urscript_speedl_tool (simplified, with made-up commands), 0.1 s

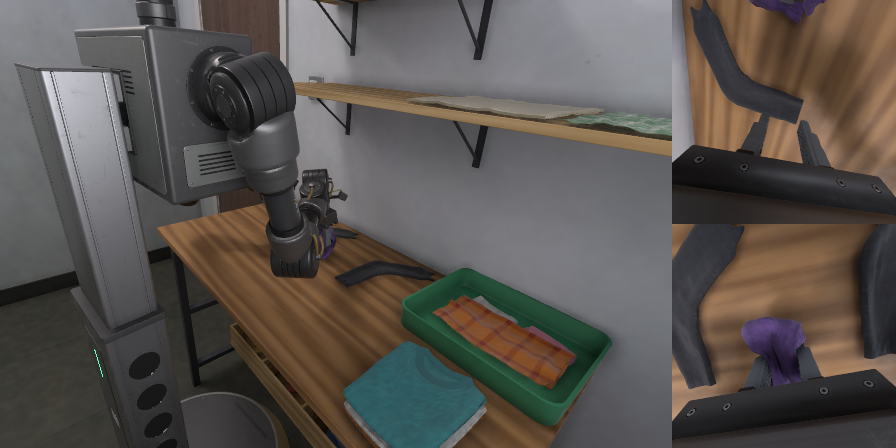R -14 524 1029, 14 98 12, 66 0 -75, 30. L -158 478 1126, 18 97 16, -72 25 -64, 40. Base. Camera 585, 2 41 91, 100 -5 0

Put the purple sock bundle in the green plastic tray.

right: speedl(in_tool([0.034, 0.028, -0.084, 0.01, 0.17, 0.00]), a=5)
right: rq_move(185)
left: speedl(in_tool([0.000, 0.000, 0.000, 0.00, 0.00, 0.00]), a=5)
left: rq_move(162)
set_base([0.000, 0.000, 0.00])
